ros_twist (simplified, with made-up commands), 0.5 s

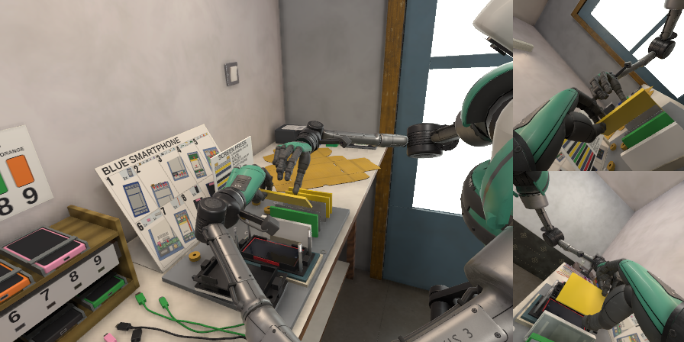R 475 -60 175, 1 72 -69, 0 69 72, 79, tips 15 0 124, 24 94 125, 6 93 126, -10 40 66, -21 40 59. L 520 -7 170, 14 -75 -65, 3 65 -76, 0, tips 15 -40 124, 24 -55 125, 6 -55 125, -10 -43 55, -22 -42 50. Base. Camera 198 558 494, 47 -79 -38, -87 -48 -9

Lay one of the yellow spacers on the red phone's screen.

right_twist: {linear: {x: 0.003, y: 0.020, z: -0.023}, angular: {x: 0.03, y: -0.05, z: 0.00}}
right_gripper: {position: 0.079}
right_thumb: {thumb_x: 0.000, thumb_y: 0.000, thumb_z: 0.000}
right_index: {index_x: 0.000, index_y: 0.000, index_z: 0.000}
right_middle: {middle_x: 0.000, middle_y: 0.000, middle_z: 0.000}
right_ring: {ring_x: 0.000, ring_y: 0.000, ring_z: 0.000}
right_little: {little_x: 0.000, little_y: 0.000, little_z: 0.000}
left_twist: {linear: {x: 0.000, y: 0.000, z: 0.000}, angular: {x: 0.00, y: 0.00, z: 0.00}}
left_gripper: {position: 0.000}
left_thumb: {thumb_x: 0.000, thumb_y: 0.000, thumb_z: 0.000}
left_index: {index_x: 0.000, index_y: 0.000, index_z: 0.000}
left_middle: {middle_x: 0.000, middle_y: 0.000, middle_z: 0.000}
left_ring: {ring_x: 0.000, ring_y: 0.000, ring_z: 0.000}
left_little: {little_x: 0.000, little_y: 0.000, little_z: 0.000}
cmd_vel: {linear: {x: 0.000, y: 0.000}, angular: {z: 0.000}}
